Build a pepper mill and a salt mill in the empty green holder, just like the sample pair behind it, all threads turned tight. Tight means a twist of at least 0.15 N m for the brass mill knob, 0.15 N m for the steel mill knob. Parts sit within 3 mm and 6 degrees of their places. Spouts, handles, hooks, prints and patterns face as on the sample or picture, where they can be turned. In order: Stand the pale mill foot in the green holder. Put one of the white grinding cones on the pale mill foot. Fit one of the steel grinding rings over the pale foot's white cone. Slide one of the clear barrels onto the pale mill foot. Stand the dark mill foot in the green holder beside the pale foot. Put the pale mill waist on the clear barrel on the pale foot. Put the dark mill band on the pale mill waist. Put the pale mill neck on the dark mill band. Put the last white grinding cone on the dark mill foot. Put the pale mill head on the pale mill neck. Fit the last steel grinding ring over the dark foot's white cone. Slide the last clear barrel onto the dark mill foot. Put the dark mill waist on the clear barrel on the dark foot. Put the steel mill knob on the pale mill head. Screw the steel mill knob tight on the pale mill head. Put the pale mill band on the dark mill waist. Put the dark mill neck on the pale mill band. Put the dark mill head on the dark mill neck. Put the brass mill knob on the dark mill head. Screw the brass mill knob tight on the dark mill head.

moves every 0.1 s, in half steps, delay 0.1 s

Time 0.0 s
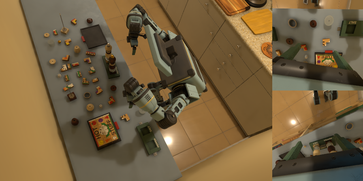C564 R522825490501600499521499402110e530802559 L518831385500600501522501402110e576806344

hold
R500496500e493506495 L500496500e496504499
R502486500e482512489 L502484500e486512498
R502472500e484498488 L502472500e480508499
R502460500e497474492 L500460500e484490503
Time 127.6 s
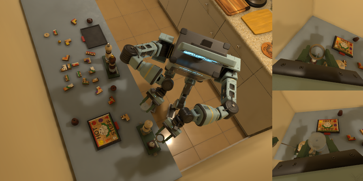C564 R541813363441564451436500577051e514773438 L566814314441564451436500577051e671793359

L482540511
L484562511
L495576505
L500588500
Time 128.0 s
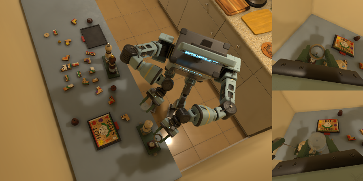C564 R541813363441564451436500577051e514773438 L563824316441564451436500577051e670800359

L502594498
L500598500
L500594500
L500586500e500542502
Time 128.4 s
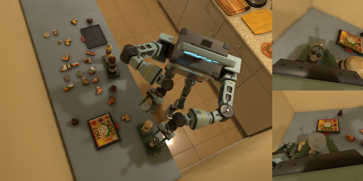C564 R541813363441564451436500577051e514773438 L563845316441564451436500577051e671811358

L500572500e498534502
L500550500e498524502
L500528502
L500508500
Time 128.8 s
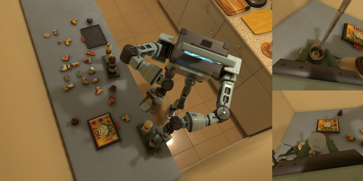C564 R541813363441564451436500577051e514773438 L563859316441564451436500577051e670817359

hold
L500500500
hold
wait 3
L500514502498500500500
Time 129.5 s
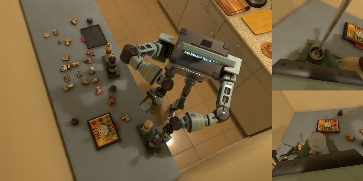C564 R541813363441564451436500577051e514773438 L563859316441564451436500577051e670817359

L502528502
L500532502
L500524500
L500520500
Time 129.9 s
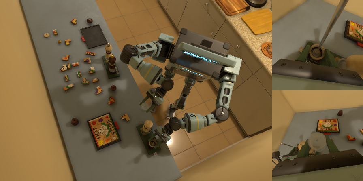C564 R541813363441564451436500577051e514773438 L563865316441564451436500577051e670820359

L500516500
L500512500
L500512500500500500514
L500508500
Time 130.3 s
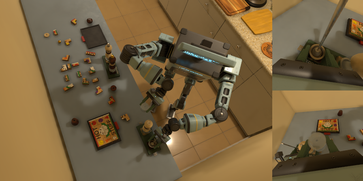C564 R541813363441564451436500577051e514773438 L563868316441564451436501577052e670822360

hold
hold
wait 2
R514500484 L516488514
R532500462 L535476527
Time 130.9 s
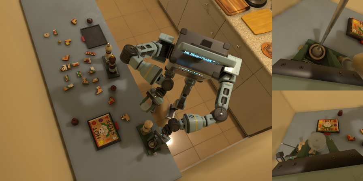C564 R541813363441564451436500577051e515773436 L564869317441564451436501577065e672822359

R554500436 L543468529
R568500418 L541466528500500500508e547478488
R569502416 L533466515e535474490
R563502427498500500500 L528466497
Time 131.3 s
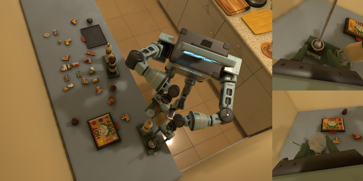C564 R553813348441565452437500577051e529773422 L572861323441564450436501577072e681818356

R544500448 L542454485
R523498470 L561436478
R510500488 L577426473
L582422470e577450499
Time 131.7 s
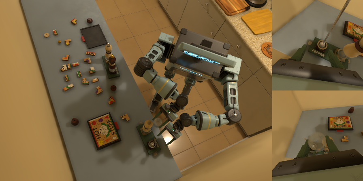C564 R562813338441564452437500577051e537774415 L583850319441564451436501577073e694811355

R500498500 L584418468
L584418468
L584422468
L582420468
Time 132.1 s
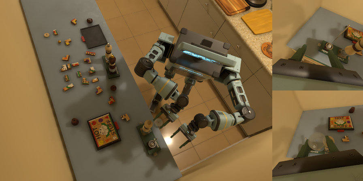C564 R562813338441564451437500577051e537774415 L602832313441564451436501577073e711802357

L574428472
L563440475e545470517
L542458483e528478512
L523476490
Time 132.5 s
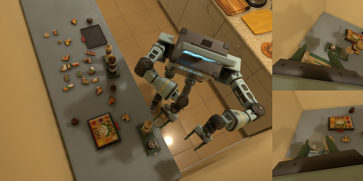C564 R562813338441564451437500577051e537774416 L617817307441564451436501577073e721796360

L510492496
hold
L500502500
hold
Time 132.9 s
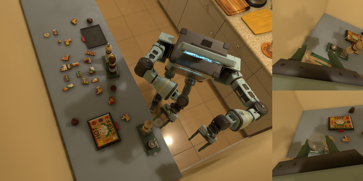C564 R562813338441564451437500577051e537774415 L619815306441564451436500577073e722796360

hold
hold
R500504474
R499510445
R499516423
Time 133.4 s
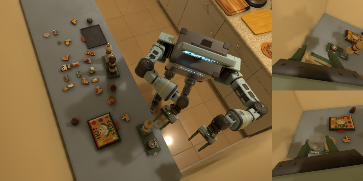C564 R561814332441565452437500578051e540776413 L619815306441564451436501577073e722796360

R500518417
R501528433
R501538459
R499546482e509520490
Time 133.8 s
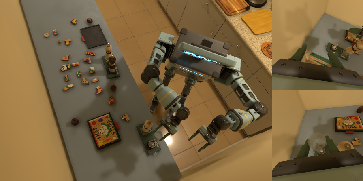C564 R562820318441565452437500578051e549782406 L619816306441564451436501577073e722796360

R499546494
R500534500
R500520500
R500514500
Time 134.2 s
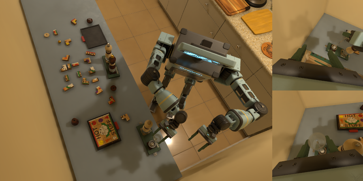C564 R561828318441564452437500577051e549785406 L619815306441564451436501577073e722796360

R500514500
R500516500
R500516500
R500510500
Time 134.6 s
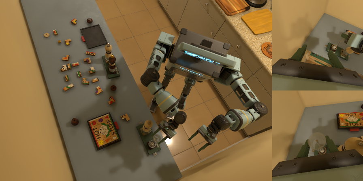C564 R561831318441564452437500577051e548787405 L619816306441564451436501577073e722796360

hold
hold
R500524500
R500548500
